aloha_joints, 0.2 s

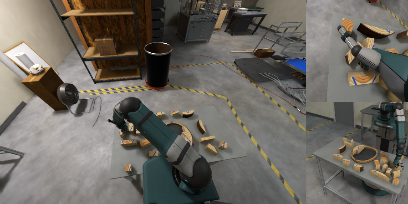R joints -43 64 87 29 83, 423 393 97, -47 38 -80, 61 -51 -60, 0, tips 116 51 47, 22 51 76, 5 52 80. Torso joints 847. Base. Camera 17 164 976, 65 -8 -76, -12 -99 0
[-0.759, 1.118, 1.524, 0.505, 1.449, 0.00, 0.116, 0.051, 0.047, 0.022, 0.051, 0.076, 0.005, 0.052, 0.080, 0.847, 0.000, 0.000, 0.000]

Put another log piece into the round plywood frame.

[-0.762, 1.204, 1.468, 0.470, 1.454, 0.00, 0.116, 0.052, 0.047, 0.022, 0.052, 0.076, 0.005, 0.052, 0.080, 0.847, 0.000, 0.000, 0.000]
